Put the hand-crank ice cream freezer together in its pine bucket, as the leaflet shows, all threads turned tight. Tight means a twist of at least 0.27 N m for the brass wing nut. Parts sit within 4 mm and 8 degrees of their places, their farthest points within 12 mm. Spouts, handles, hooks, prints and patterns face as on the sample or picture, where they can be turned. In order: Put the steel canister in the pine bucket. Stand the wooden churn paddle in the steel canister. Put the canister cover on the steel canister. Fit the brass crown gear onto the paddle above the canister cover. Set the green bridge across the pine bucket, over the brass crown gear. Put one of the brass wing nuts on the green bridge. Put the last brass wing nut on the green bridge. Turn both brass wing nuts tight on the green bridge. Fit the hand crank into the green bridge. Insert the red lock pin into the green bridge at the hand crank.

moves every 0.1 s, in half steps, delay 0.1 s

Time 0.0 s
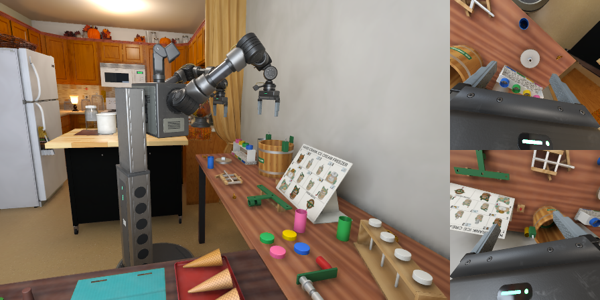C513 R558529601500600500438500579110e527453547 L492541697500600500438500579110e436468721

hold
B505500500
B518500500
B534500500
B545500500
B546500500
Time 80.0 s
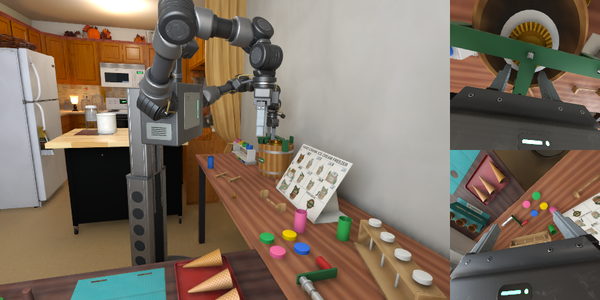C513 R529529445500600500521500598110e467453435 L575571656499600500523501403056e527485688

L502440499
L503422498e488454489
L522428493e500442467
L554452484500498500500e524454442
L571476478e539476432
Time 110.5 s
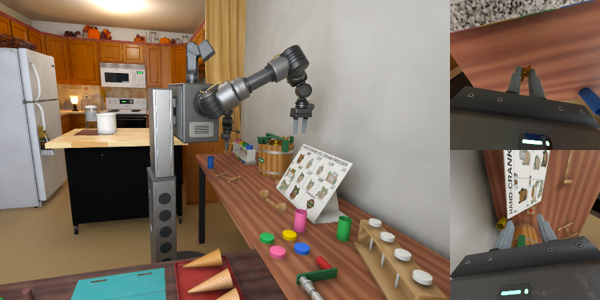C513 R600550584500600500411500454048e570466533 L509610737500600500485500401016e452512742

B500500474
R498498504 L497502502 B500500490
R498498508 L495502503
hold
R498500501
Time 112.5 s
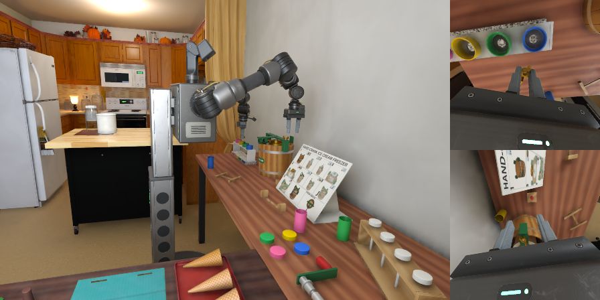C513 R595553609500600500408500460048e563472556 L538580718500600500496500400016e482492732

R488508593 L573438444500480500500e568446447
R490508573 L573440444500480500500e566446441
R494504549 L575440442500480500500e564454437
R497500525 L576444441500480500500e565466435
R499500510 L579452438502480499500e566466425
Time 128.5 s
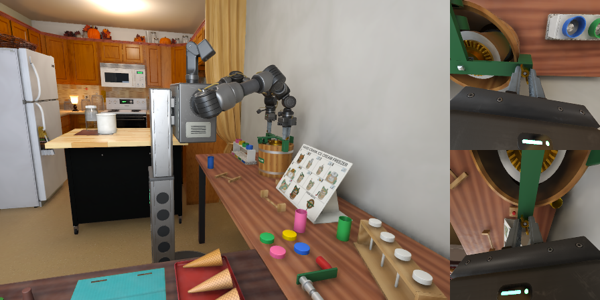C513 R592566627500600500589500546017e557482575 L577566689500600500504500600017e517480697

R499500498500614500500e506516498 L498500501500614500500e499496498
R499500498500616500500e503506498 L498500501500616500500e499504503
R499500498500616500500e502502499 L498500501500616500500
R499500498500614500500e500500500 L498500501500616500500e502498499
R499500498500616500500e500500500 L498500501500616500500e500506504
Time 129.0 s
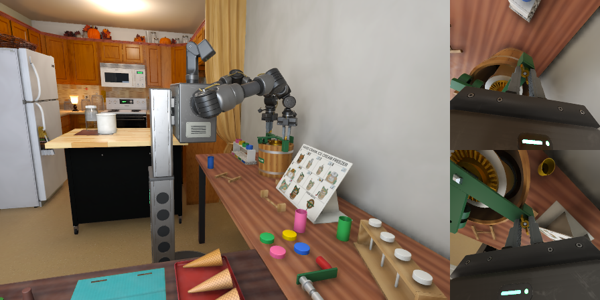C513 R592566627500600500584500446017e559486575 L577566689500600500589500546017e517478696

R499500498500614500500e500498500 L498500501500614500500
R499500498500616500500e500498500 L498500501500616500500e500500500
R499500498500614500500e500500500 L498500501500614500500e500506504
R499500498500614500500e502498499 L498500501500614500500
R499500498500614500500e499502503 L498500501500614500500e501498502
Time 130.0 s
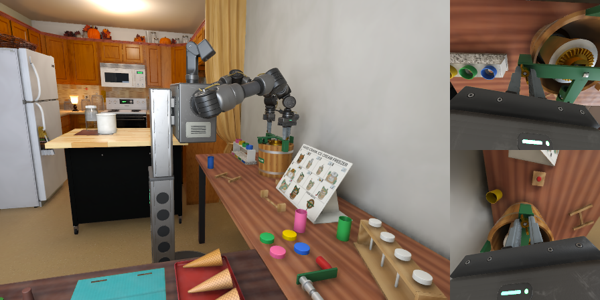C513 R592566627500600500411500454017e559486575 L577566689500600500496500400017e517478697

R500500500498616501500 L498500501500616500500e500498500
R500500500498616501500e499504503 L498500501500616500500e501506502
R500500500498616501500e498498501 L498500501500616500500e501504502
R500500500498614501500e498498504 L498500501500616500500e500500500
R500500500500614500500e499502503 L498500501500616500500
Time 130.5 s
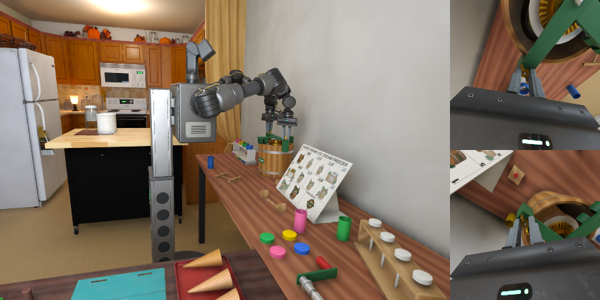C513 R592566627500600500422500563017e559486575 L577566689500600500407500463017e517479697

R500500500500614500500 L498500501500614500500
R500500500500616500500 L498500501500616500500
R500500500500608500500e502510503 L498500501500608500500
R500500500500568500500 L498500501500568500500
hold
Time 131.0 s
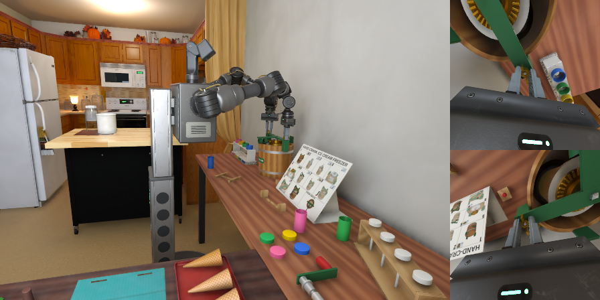C513 R592566627500600500499500600017e560488575 L577566689500600500413500549017e516475694

hold
hold
R500500500500456500531 L498500501500468500532
R500500500500412500500 L498500501500436500500
R500500500500390500500e492474498 L498500501500418500500
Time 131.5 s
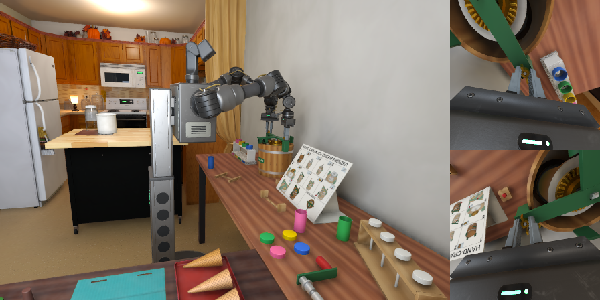C513 R592566627500600500484500599022e559488575 L577566689500600500408500540019e517474694

R498500501500388500500 L500500500502418499500
R499498498500388500500 L499500498500418500500
R499498498500390500500 L501500497500420500500
R499500498500390500500e497490502 L500500500500420500500
R500500500500390500500e499500503 L501500502500420500500
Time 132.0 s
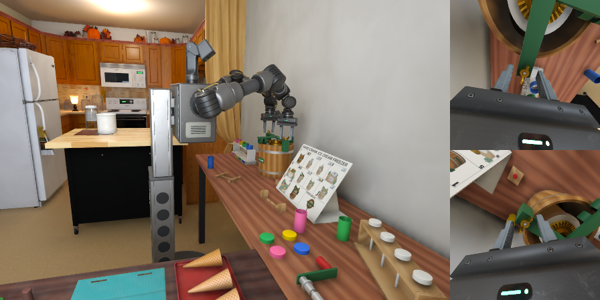C513 R592566627500600500404500530048e557481575 L577566689500600500408500461049e517480697

R500500500500390500500 L500500500500420500500
R500500500500388500500e498498501 L499500498500418500500
R500498500500390500500e499502503 L499498498500420500500e502506503
R500500500500390500500e501502502 L500500500500420500500
R500500500500390500500e499500503 L500500500502420499500e502500499
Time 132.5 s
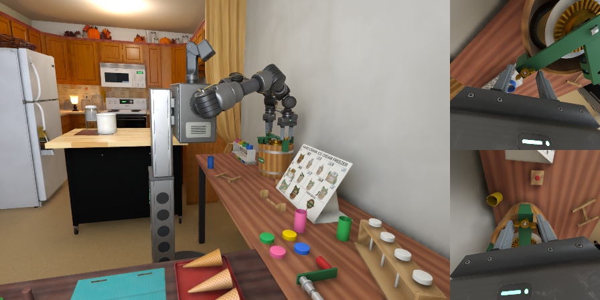C513 R592566627500600500417500444048e557481575 L577566689500600500451500413049e517482699

R499502498500388500500e500502500 L500500500500418500500e500496500
R497500499500390500500e500500500 L499498498500420500500
R499498498500392500500e500500500 L500500500500420500500e500500500
R500498500500390500500e501502502 L500502500500420500500
R500500500500390500500 L500498500500420500500e500498500
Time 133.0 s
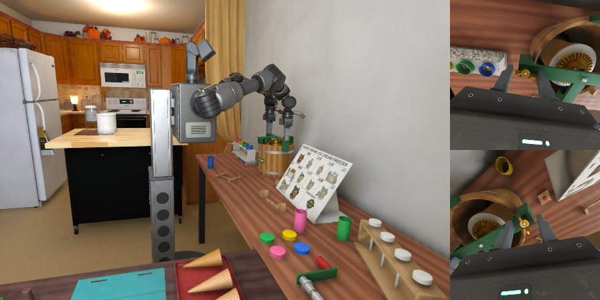C513 R592566627500600500512500401048e557481575 L577566689500600500529500404049e517483699

R500500500500388500500e498498501 L499500498500420500500
R500500500500390500500e500502500 L499498498500420500500e499494498
R500500500500390500500e500502500 L500500500500420500500
R500500500500390500500e500500500 L500498500502420499500e500498500
R499500498500388500500e500502500 L500502500500418500500e500496500
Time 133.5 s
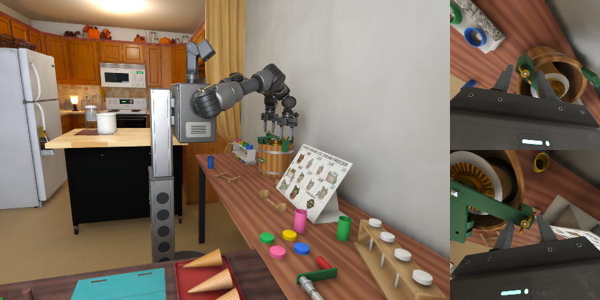C513 R592567627500600500586499448048e557481575 L577566689500600500581500442049e517483699

R500500500501390502500e500498500 L500498500500418500500
R500500500501390502500e500500500 L499500498500418500500e500500500
R500498500500390500500e501504502 L499500498500420500500
R499500498500390500500 L500500500500422500500e500500500
R499500498500396500500e498498501 L500500500500424500500e499496498
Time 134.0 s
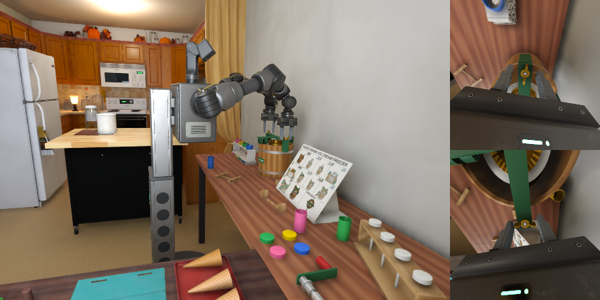C513 R592566627500600500590500544048e557481575 L577566689500600500599500512049e517483699

R500498500500430500500 L500498500500448500500
R500500500500466500460 L500500500500474500460
R500500500500492500460 L500500500500494500460
R500500500500514500460 L500500500500514500460
R500498500500550500471 L500500500500552500460
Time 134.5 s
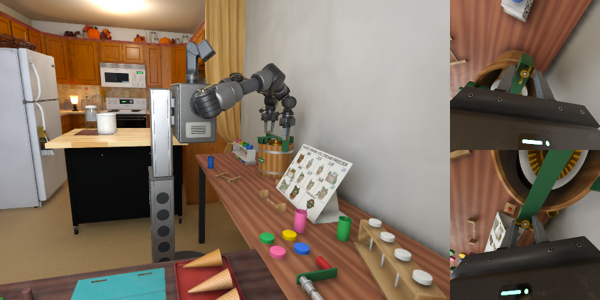C513 R592567627500600500564500577022e557480575 L577566689500600500591500542033e517483698

R500500500500584500500 L499500498500588500500
R500500500500600500500 L500500500500608500500
R500500500500602500500 L499500498500610500500
R500500500500602500500 L497500499500610500500e498488497
R500500500500602500500e503506501 L497500499500612500500e500496500
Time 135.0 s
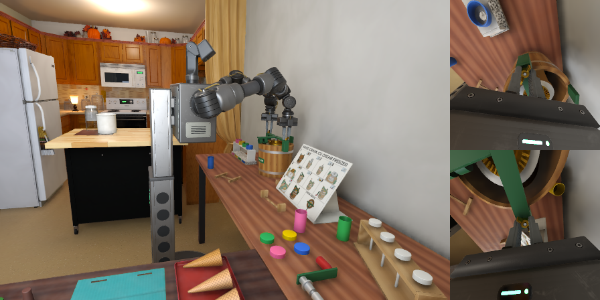C513 R592567627500600500600500509016e558485575 L577566689500600500592500460017e517479697

R499500498500602500500 L497500499500610500500e499502503
R499500498500602500500e500500500 L497500499500610500500
R499500498500602500500e498496501 L497500499500608500500e500500500
R499500498499600498500e498498501 L497500499500608500500e500506504
R499500498499602498500e501502502 L498500501500610500500
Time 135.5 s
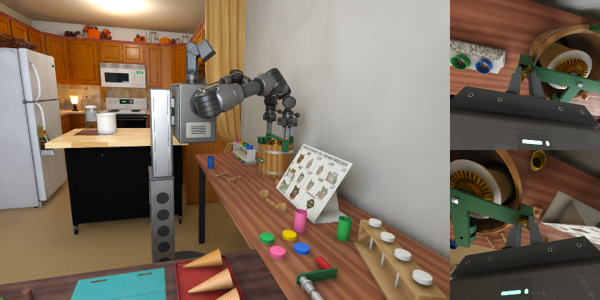C513 R592567627500600500567500426016e559486575 L577566689500600500516500401017e517478696

R499500498500604500500e499500503 L498500501500612500500e501500502
R499500498500602500500e498498504 L498500501500610500500e499504506
R500500500500602500500e497498502 L497500502500610500500e500502504
R499500498500604500500e498500504 L497500502500610500500e500502504
R499500498498602501500e498502504 L498500501500608500500
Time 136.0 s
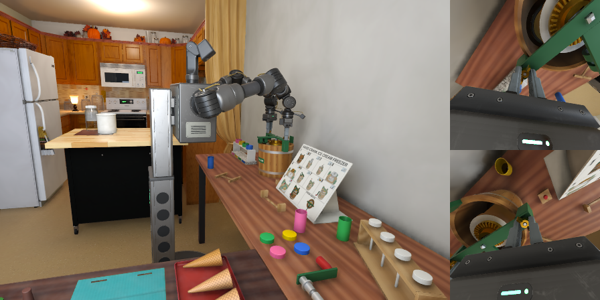C513 R592567627500600500471500404016e559486575 L577566689500600500419500441017e517479697

R499500498498604501500e499502503 L498500501500610500500e500500500
R499500498498602501500e498502504 L498500501500610500500
R499500498498602501500e498500504 L499500503500612500500
R499500498498596501500e498500504 L499500503500604500500
R499500498498568501500 L499500503502572499500
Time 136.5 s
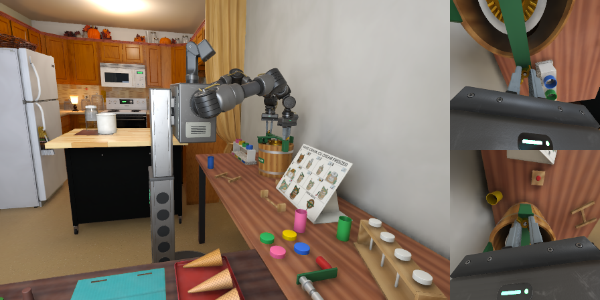C513 R592567627500600500410500457016e559486575 L577566689500600500404500527017e517477696

R499500498498534501500e497496502 L499500503502536499500
R499500498498512501500
hold
hold
L499500503500456500532
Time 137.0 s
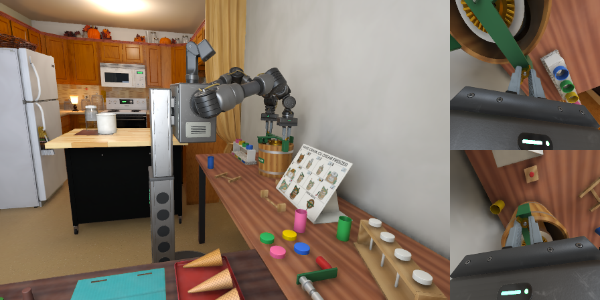C513 R592567627500600500402500479016e559485575 L577566689500600500413500550017e517475694

L499500503500412500500
L499500503500392500500
L500500500502392499500
L501500497500392500500
L502498499500392500500
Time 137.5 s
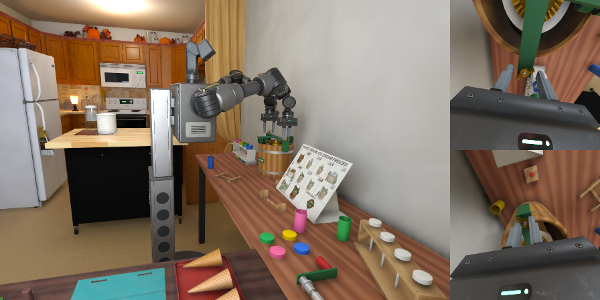C513 R592567627500600500402500479016e559485575 L577567689500600500404500473049e517479697

L500500500500392500500
L499500498500392500500e502508503
L499500498500392500500e501496497
R500500500500502500500 L501498497500392500500
L500500500500392500500e500500500
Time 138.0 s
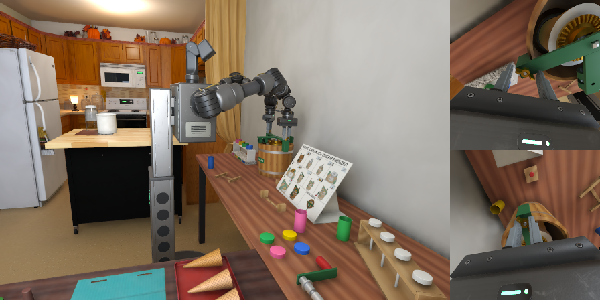C513 R592567627500600500402500479016e559485575 L577566689500600500478500402049e517483699

L498502501500398500500
L500498500500430500500
L500500500500468500460
R500500500500506500500 L500500500500502500460
R499500498500514500500 L500500500500528500460
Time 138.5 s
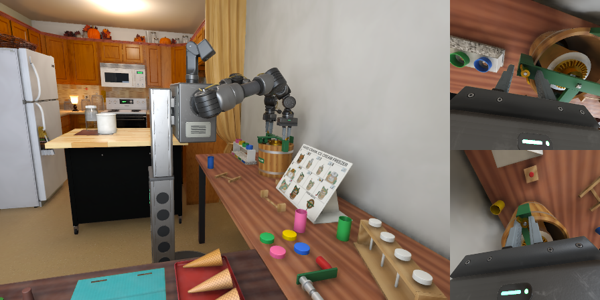C513 R592567627500600500402500479016e559485575 L577566689500600500530500404037e517484699

R499500498500526500500 L500500500500566500470
R500500500500536500500 L498498501502598499500
R500500500500540500500e498498501 L498500501502614499500e497472485
R500500500500540500500 L498500501500612500500
R500500500500532500500 L498500501500584500500e500492496
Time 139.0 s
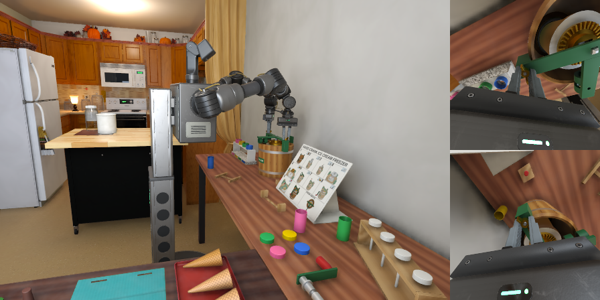C513 R592567627500600500400500504016e559486575 L577567689500600500459500409017e517480697

R502500499500524500500 L498500501500556500500
L498500501500532500500
hold
hold
R503500501500506500532 L498500501500510500532
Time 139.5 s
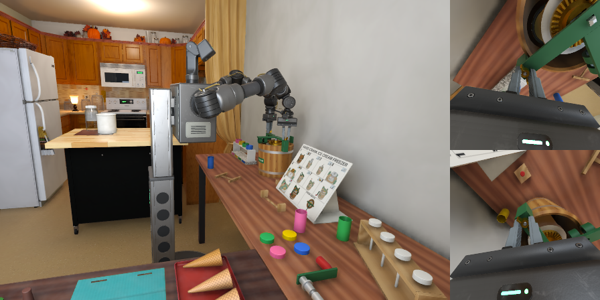C513 R592567627500600500401500515016e559486575 L577567689500600500434500425017e517479697

hold
hold
hold
hold
L499498498
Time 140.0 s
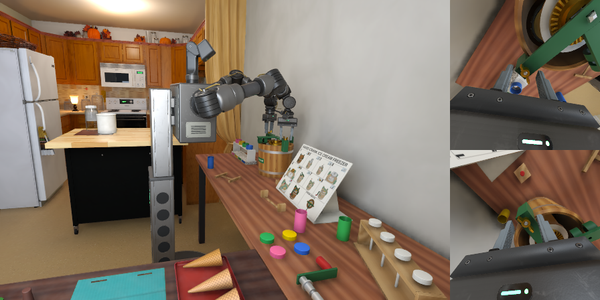C513 R592567627500600500402500517048e559486575 L577567689500600500431500428049e517479697

R500494500 L499494498
R500472500e489474502 L500474500
R499446498500500500480e483456499 L500448500
R496428486499502498500e486448485 L494424502
R495430470501504497500e496444464 L483418504
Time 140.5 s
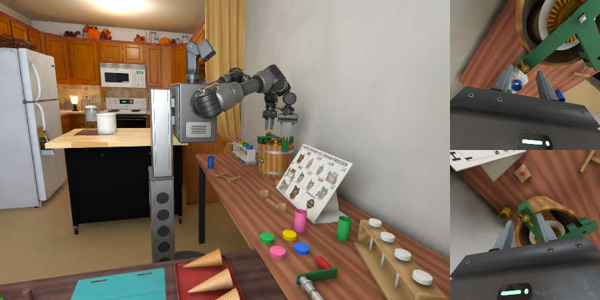C513 R592557626500600500402500518037e557479574 L577557690500600500431500428049e515473695

R491466437501508494500e522448417 L454442520
R488508408502514492500e546466375 L424472537
R485530395503516491500e551488365 L410490546
R483532397505516490500e541498371 L407492548
R481532396503514491500e530506381 L407492548501500502500
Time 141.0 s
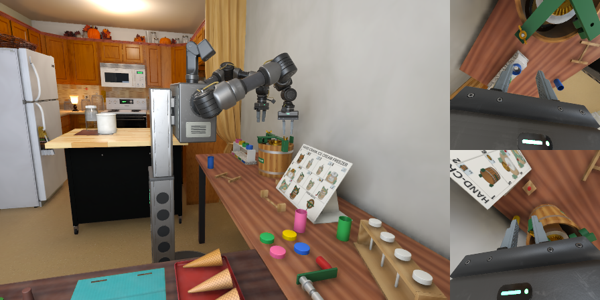C513 R590557607507600502404507528028e564471552 L561549697500600500431500428049e502466706

R481532393503514491500e522510386 L409492544
R483532392505514492500e515512390 L427494535
R483532392505514492500e507512393 L448496526
R483534392505516492500 L474498515
R484534394505516492500 L491500504
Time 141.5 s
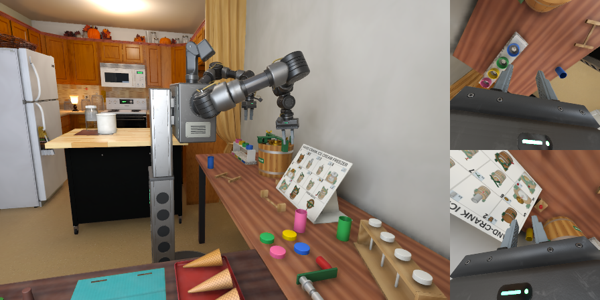C513 R585565579517598505410513541028e570474522 L542547707500600500431500428049e483464719

R486532393506514491500
R485532391505514490500
R483532392506516491500e476526396
R482532395506516491500e471538392
R482532395506514491500e463550386
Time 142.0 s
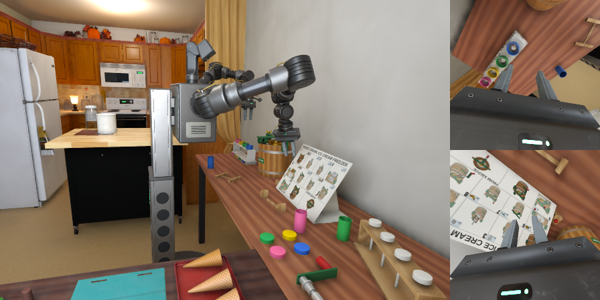C513 R581574551526596508418518554028e567481494 L541547707500600500431500428049e482464720

R484532394506514491500
R486530393506514491500
R484530394506514491500
R482532395506514491500
R482532395508516490500
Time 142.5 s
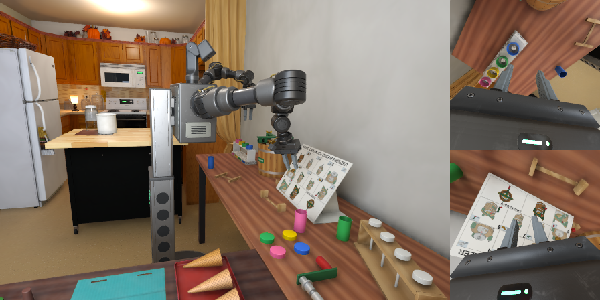C513 R577582523535593510427520566028e552495462 L541547707500600500431500428049e482464720

R485530395509516492500
R486530393509514492500
R485530391508514490500
R481532393508514490500
R482532395509514492500
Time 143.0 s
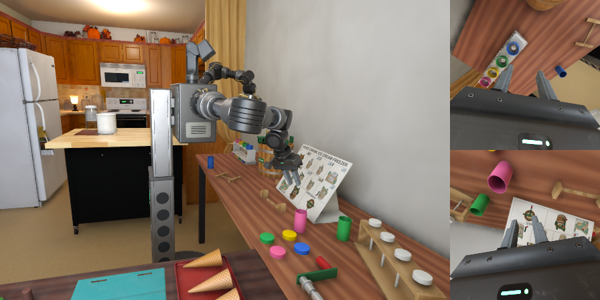C513 R573591492544589512439520577028e508519434 L541547707500600500431500428049e482464720

R484530394511514491500e350568485
R484530394511514491500e364566499
R484532394511514491500e382556509
R485530395509512492500e406542513
R484530394509512492500e420536516
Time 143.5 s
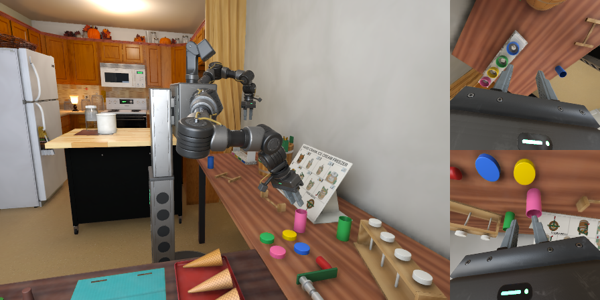C513 R569599466551584515450516585028e479532432 L541547707500600500431500428049e482464720

R484530394511514491500
R484530394511514491500
R484530394511512491500
R482530395512512492500e480520510
R484532394512514492500
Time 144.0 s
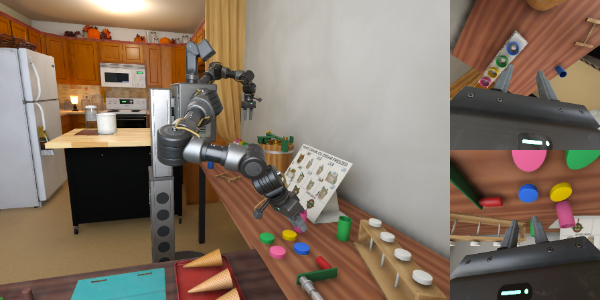C513 R564607435560578517461509592028e463540436 L541547707500600500431500428049e482464720

R485530395512512492500
R483530397512512492500
R484528398510512494500
R489522419508510495500
R492516443507508496500
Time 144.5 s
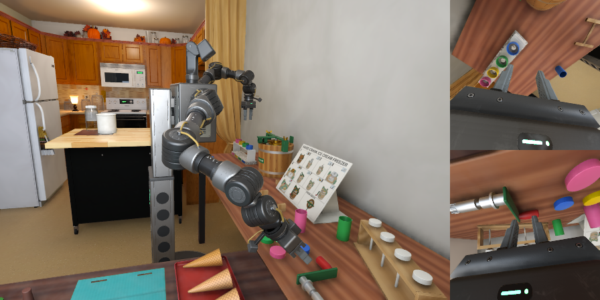C513 R561614411566572519470502596028e467541436 L541547707500600500431500428049e482464720

R494510468
R496504483
hold
hold
hold
hold
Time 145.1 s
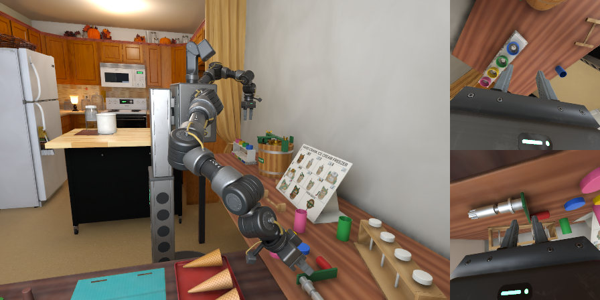C513 R560616405568571519473500596028e472541435 L541547707500600500431500428049e482464720

hold
R513518509
R524536515
R534542516
R535540513502502499500
R529530508
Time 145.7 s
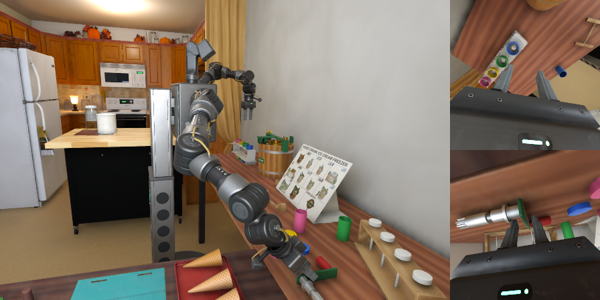C513 R565623408568571519473500596028e476545436 L541547707500600500431500428049e482464720

R520520506500500500500e524522508
R509510503
hold
R500500500
R500500500500500500472
hold
